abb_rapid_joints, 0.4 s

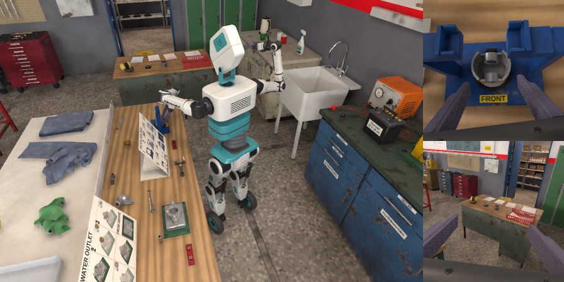R joints 9 67 66 118 -94 89 10, 390 -495 564, 98 8 -19, 7 -100 -6, 128. L joints 88 16 -112 65 -106 83 125, 595 226 67, 16 44 -88, 95 -33 0, 86. Torso joints 396. Base. Camera -1058 971 1235, 63 -47 -62, -61 -79 -2
T_ROB_R: MoveAbsJ [9.1,67.2,66.4,118.2,-94.3,88.7,9.8], vmax, fine, tool0;
T_ROB_R: g_MoveTo 128.0;
T_ROB_L: MoveAbsJ [88.1,15.6,-112.4,65.0,-106.1,83.5,125.1], vmax, fine, tool0;
T_ROB_L: g_MoveTo 85.8;
Set_torso [396.1];
Set_base [0.0,0.0,0.0];

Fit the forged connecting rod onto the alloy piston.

T_ROB_R: MoveAbsJ [9.1,67.3,66.4,118.2,-94.3,88.7,9.8], vmax, fine, tool0;
T_ROB_L: MoveAbsJ [89.2,12.7,-111.2,66.6,-105.0,86.8,128.3], vmax, fine, tool0;
Set_base [-0.3,0.0,0.0];
